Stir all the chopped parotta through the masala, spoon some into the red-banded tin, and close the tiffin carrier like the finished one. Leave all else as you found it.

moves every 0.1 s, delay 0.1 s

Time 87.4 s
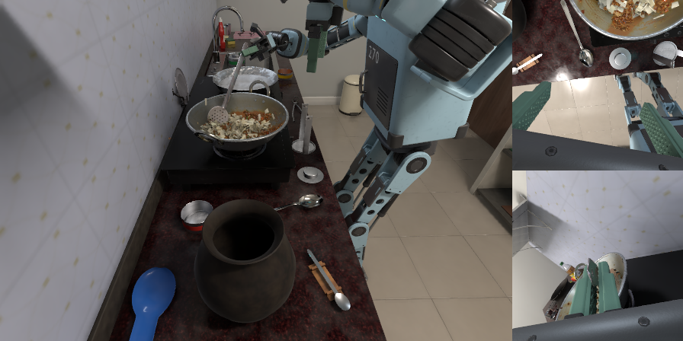C539 R487576509436502423436555554005e572593606 L535555421501600500532500595108e574527361

R535503480
R532501481
R528497482
R526493484
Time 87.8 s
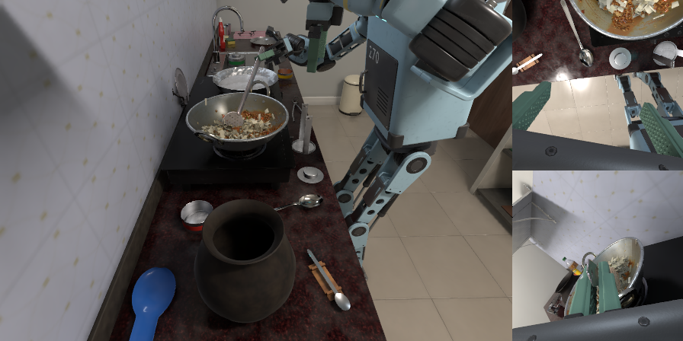C539 R501576501436503424437554555005e580606599 L535555421501600500532500595108e574527361

R520484487
R514476491
R510475494
R507480496
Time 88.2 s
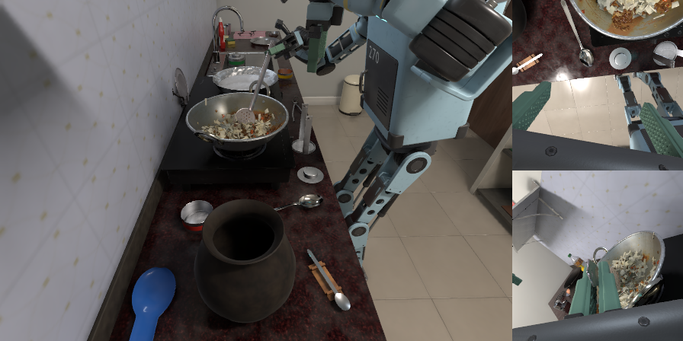C539 R509569496437504422436555554005e579609594 L535555421500600500532500595108e574527361

R503489498499500501500
hold
hold
hold
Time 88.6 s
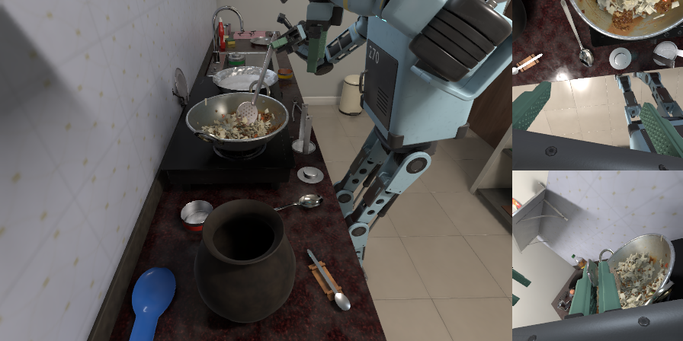C539 R511565496437503422436555554005e576608593 L535555421501600500532500595108e574527361

hold
hold
hold
hold
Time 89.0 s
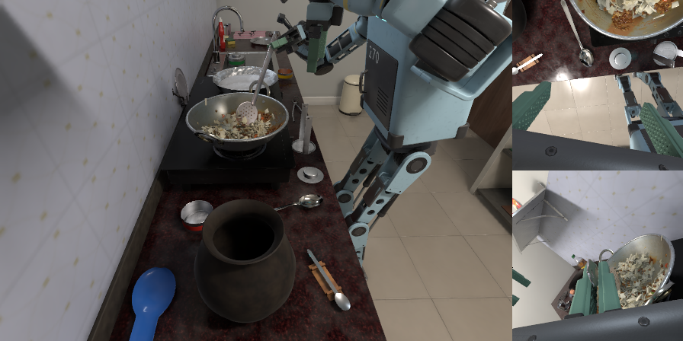C539 R510565496437503422436555554005e576608593 L535555421500600500532500595108e574527361

R498496492501501498500
R495490483504501496500
R492484472506502494500e462491463
R490480463508503492500e453483451
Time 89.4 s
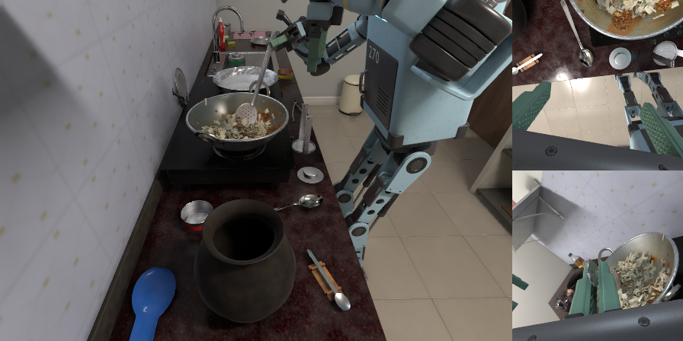C539 R509562491436509423439555557005e571607588 L535555421500600500532500595108e574527361

R489478458509503491500e450471447
R489475456510503491500e453461446
R489476457510504491500e461456446
R489475457510504491500e468451446
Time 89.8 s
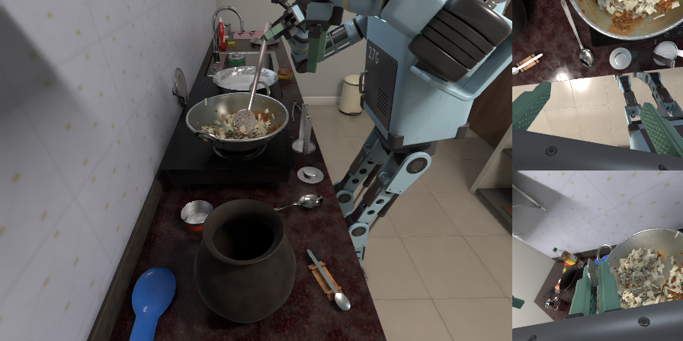C539 R504552472435529430450553569005e550595566 L535555421501600500532500595108e574527361

R489476458510503490500e476450448
R490477459510503491500e484450450
R491481462509503492500e491454455
R493488469507503494500e496460469
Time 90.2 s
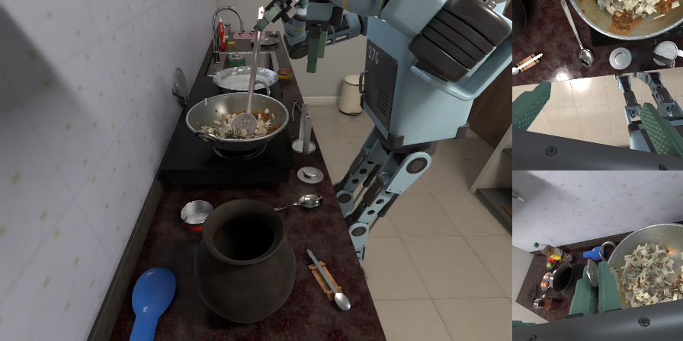C539 R499542454437549440461547580005e539573542 L535555421501600500532500595108e574527361

R495503484504502496500e497478492
R497517500
R494525515
R493522522
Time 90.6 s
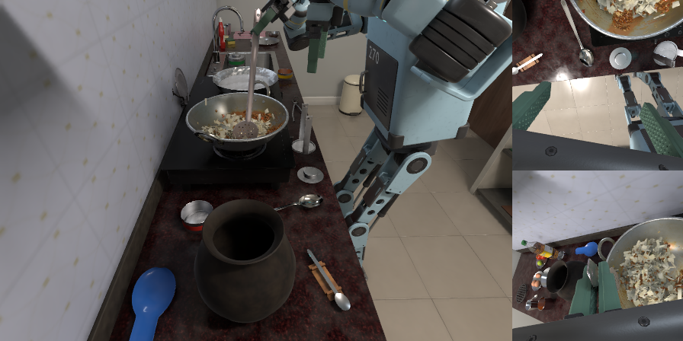C539 R497545449438556445466544583005e538564536 L535555421501600500532500595108e574527361

R492518528
R491514533
R489511537e503513530
R488508540e504510529
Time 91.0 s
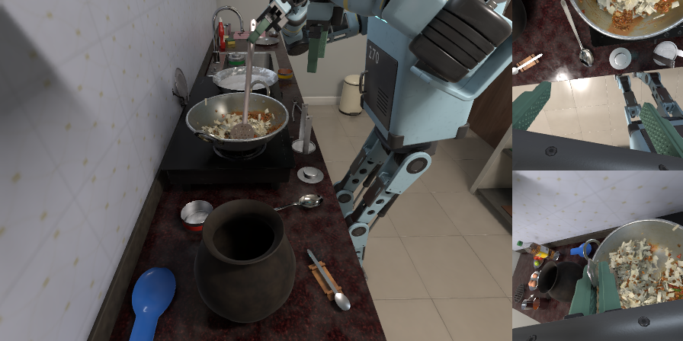C539 R494552461439555443465546582005e538572548 L535555421500600500532500595108e574527361

R488505540e504505529
R489502538e503502527
R490500534e503500523
R491497530e502497519
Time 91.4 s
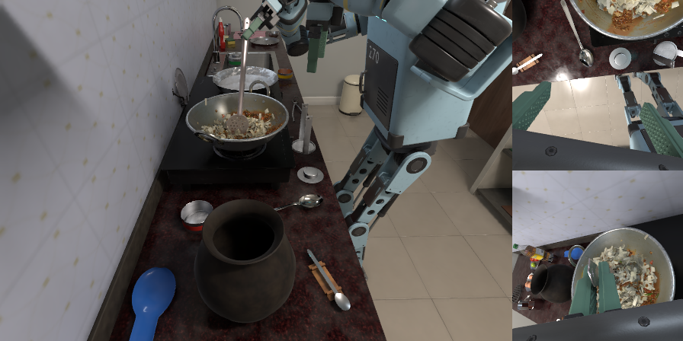C539 R489554478439555443465546582005e540576562 L535555421501600500532500595108e574527361

R493486523
R496478517502501500500
R499477516501503498500
R502484517498506495500
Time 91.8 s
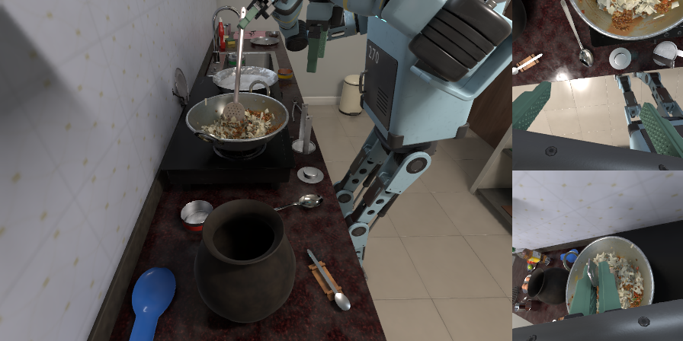C539 R486547488438556445466545583005e540573568 L535555421500600500532500595108e574527361

R505495519495509490500
R508506521492512486500
R511513524490514483500e505513506
R514515526490516481500
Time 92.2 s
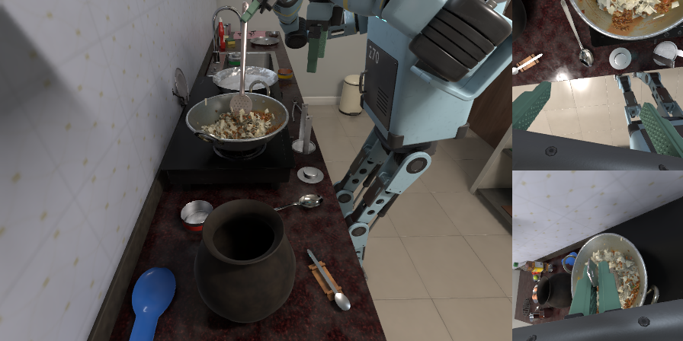C539 R489547497440561449488557582005e540571571 L535555421501600500532500595108e574527361

R514516526490516480500e507508515
R514516526490516480500e509499528
R514515527490516481500e510496532
R514515527489517480500e512496533
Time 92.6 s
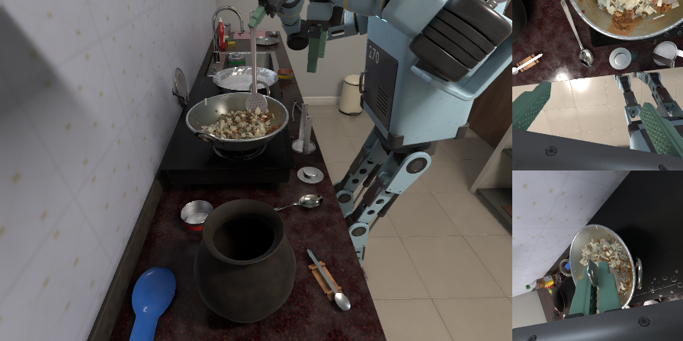C539 R495553508447571453526567570005e543574578 L535555421500600500532500595108e574527361

R515515526489517480500e514496533
R514514526490517481500e516498530
R513514524490516482500e515504522
R512513521491513484500
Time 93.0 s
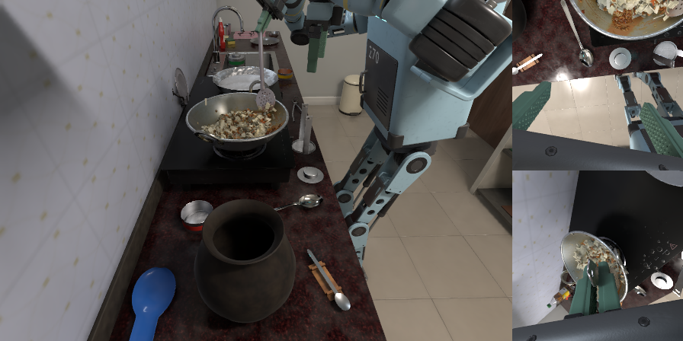C539 R501560520457577453562563547005e549573592 L535555421500600500532500595108e574527361

R509514516494510487500
R506516511496508491500
R500521503497504496500
R495524496499501499500
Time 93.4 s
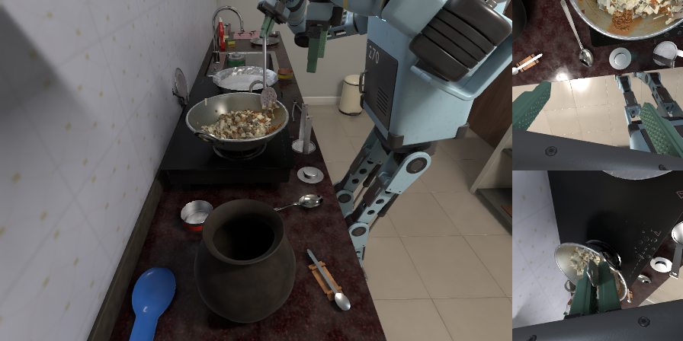C539 R505567526463580452578555531005e555577598 L535555421500600500532500595108e574527361

R488523490
R483520485
R477518480
R473514477
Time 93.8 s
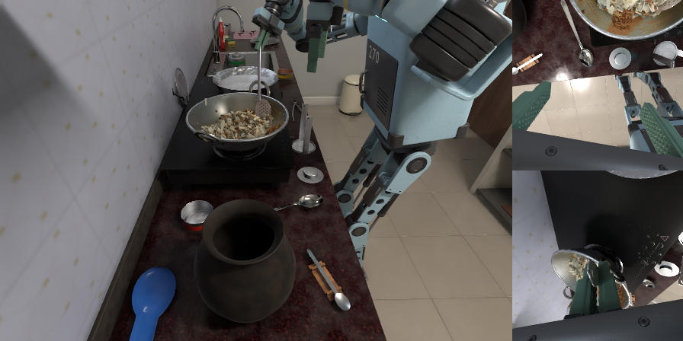C539 R499576521464579451578555531005e556582596 L535555421500600500532500595108e574527361

R469509474
R468505473
R470503474
R472500477
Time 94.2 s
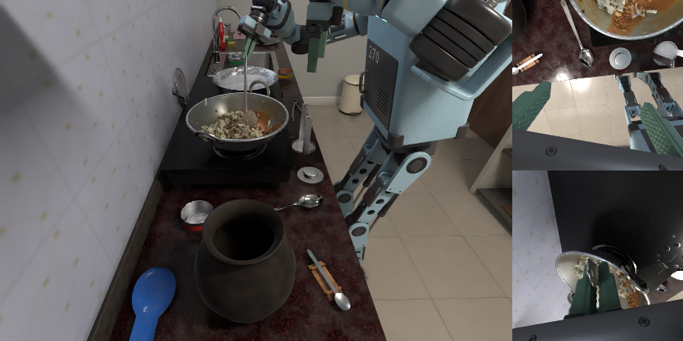C539 R486580510465580451578554532005e549581584 L535555421500600500532500595108e574527361

R474497479e487493474
R477493481
R482484485
R487475489
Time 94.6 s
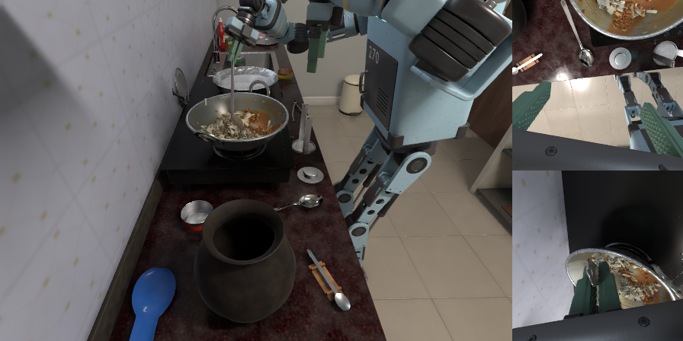C539 R476578501465581452578553533005e542577573 L535555421501600500532500595108e574527361

R492475493
R495481495
R497490498
R499497499499500500500
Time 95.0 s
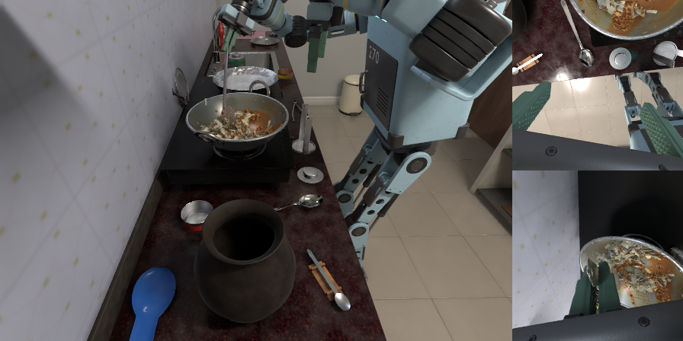C539 R472569498464580452578555531005e539569568 L535555421500600500532500595108e574527361

hold
hold
hold
hold
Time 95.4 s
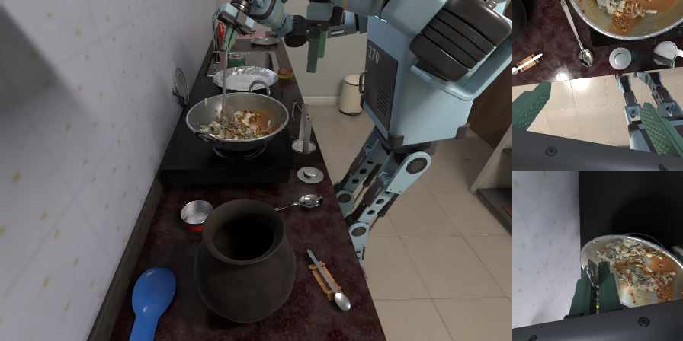C539 R472569498464579451578555531005e539568567 L535555421501600500532500595108e574527361

hold
hold
hold
hold
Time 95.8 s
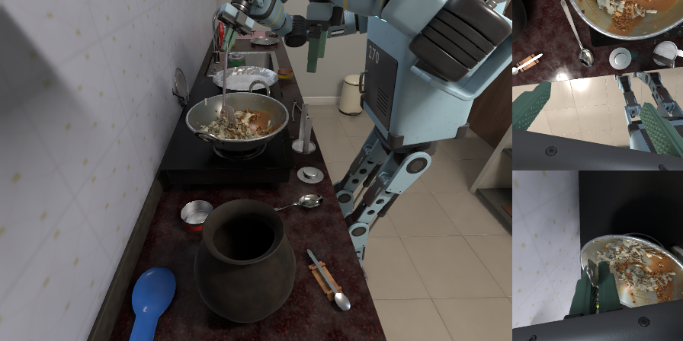C539 R472569498464579451578555531005e539568567 L535555421500600500532500595108e574527361

hold
hold
hold
hold
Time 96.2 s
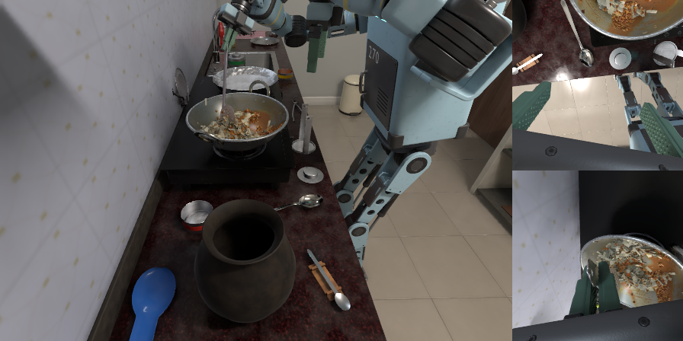C539 R472569498464579451578555531005e539568567 L535555421500600500532500595108e574527361

hold
hold
hold
hold
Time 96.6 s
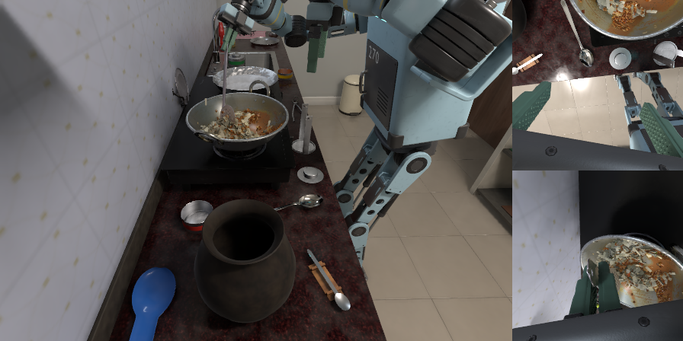C539 R472569498464579451578555531005e539568567 L535555421500600500532500595108e574527361

hold
hold
hold
hold
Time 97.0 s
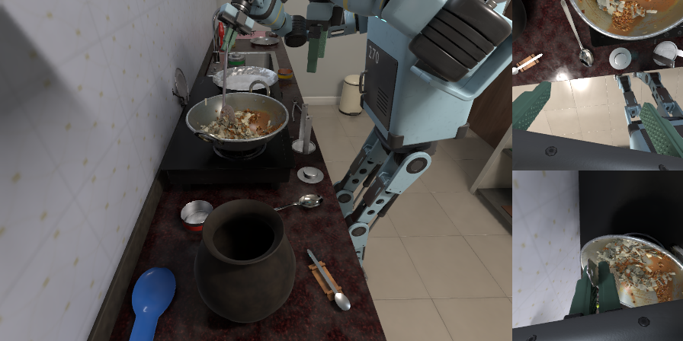C539 R472569498464580451578555531005e539568567 L535555421500600500532500595108e574527361

hold
hold
hold
hold
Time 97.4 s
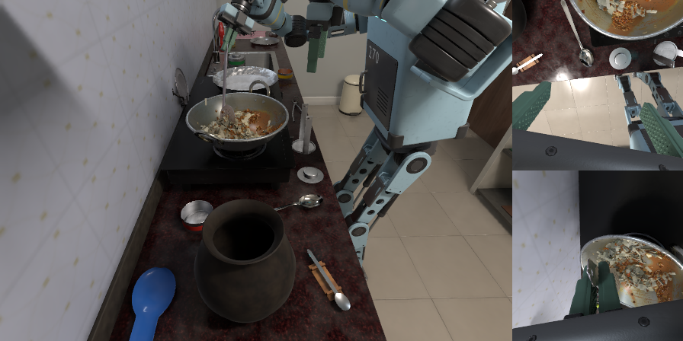C539 R472569498464580451578555531005e539568567 L535555421500600500532500595108e574527361

hold
hold
hold
hold
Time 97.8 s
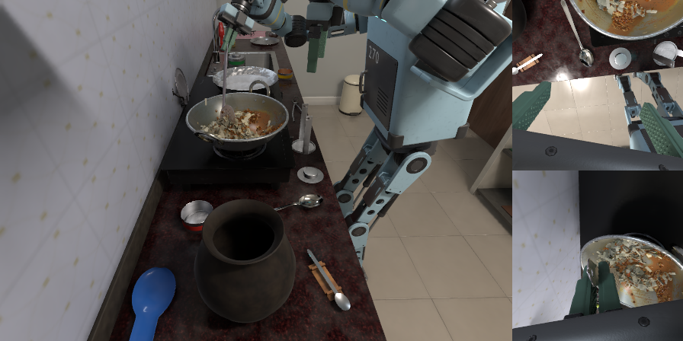C539 R472569498464580451578555531005e539568567 L535555421500600500532500595108e574527361

hold
R499495493501499502500
R499490485503497505500
R499483474506494508500
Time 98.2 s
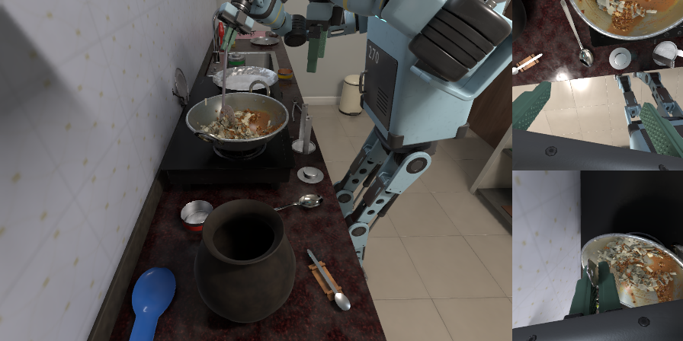C539 R472567496463579452576556533005e538568566 L535555421501600500532500595108e574527361

R498478465509492510500
R497473459510492512500
R497472458511491513500e496472463
R498471457511491514500
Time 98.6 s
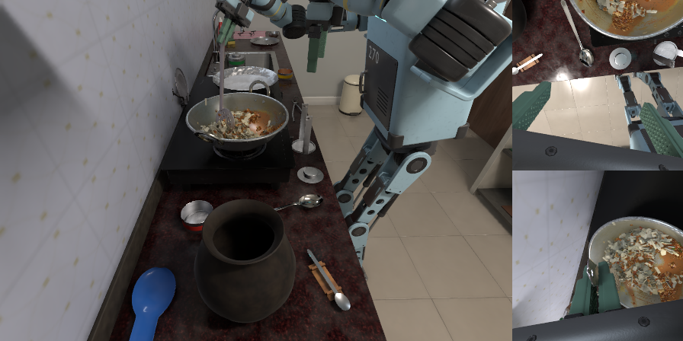C539 R471557480455579459562561550005e536557556 L535555421500600500532500595108e574527361

R498473459510491513500
R498482467508493510500
R499493476505494508500
R501509491502497504500
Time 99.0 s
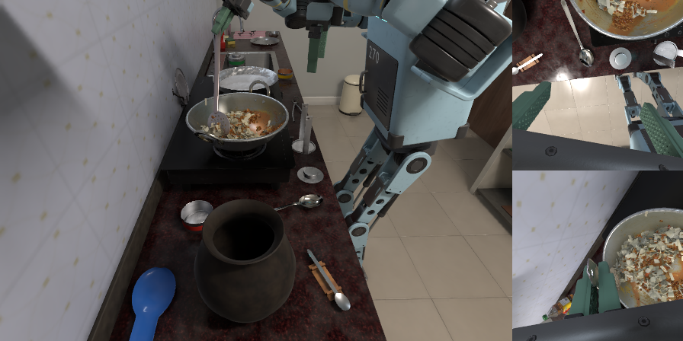C539 R470548464446576464544562566005e536545540 L535555421500600500532500595108e574527361

R502520505
R505524514500500500500
R508522519
R511519525e500523527
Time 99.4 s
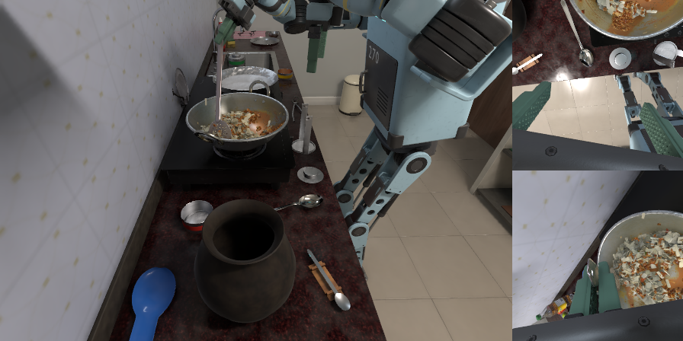C539 R472556466445575463541563566005e536551543 L535555421501600500532500595108e574527361

R513516530
R515512535
R516509538
R516505538
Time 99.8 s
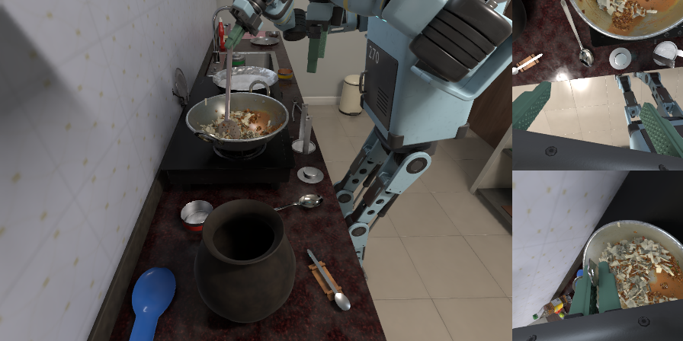C539 R478562480444574462541564565005e536561557 L535555421500600500532500595108e574527361

R516502536
R515501533
R513498529e506504521
R510489523
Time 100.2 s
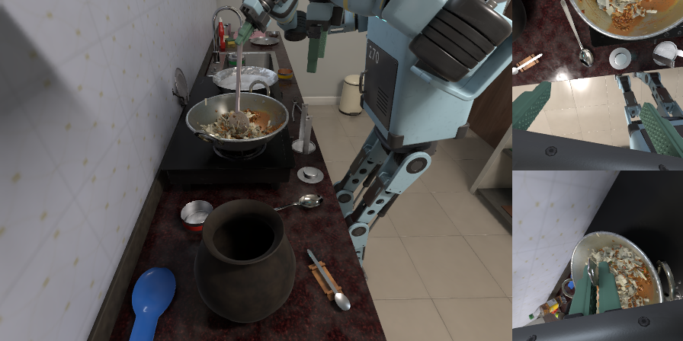C539 R484562495444574463541563566005e539564572 L535555421500600500532500595108e574527361

R507481518
R506474515502500501500
R508474515502499503500
R513478522502497507500
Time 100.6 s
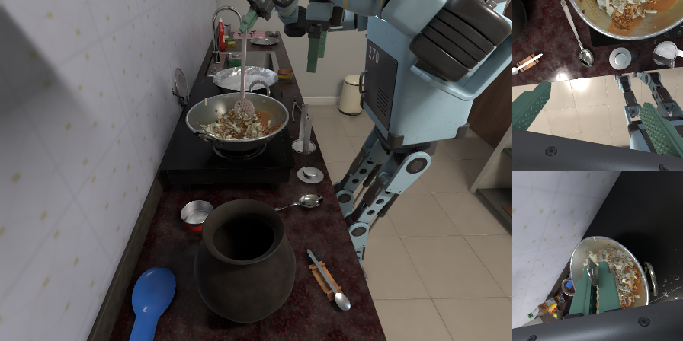C539 R488554503444575464540562567005e540561578 L535555421500600500532500595108e574527361

R518480531502496510500
R521483535502495512500
R521486534502495513500
R515500524502497510500
